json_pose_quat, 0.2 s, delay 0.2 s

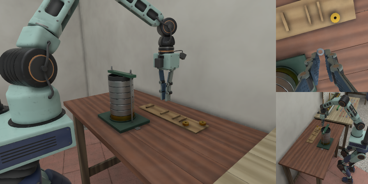R 509 -67 151, 1 0 -100, -1 -100 0, 14. Base. Camera -24 -561 373, 59 76 -27, 79 -62 -2
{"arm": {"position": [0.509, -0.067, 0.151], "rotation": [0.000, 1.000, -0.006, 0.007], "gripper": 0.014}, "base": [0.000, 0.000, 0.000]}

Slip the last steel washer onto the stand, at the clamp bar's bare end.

{"arm": {"position": [0.469, -0.031, 0.235], "rotation": [0.000, 1.000, -0.006, 0.003], "gripper": 0.012}}
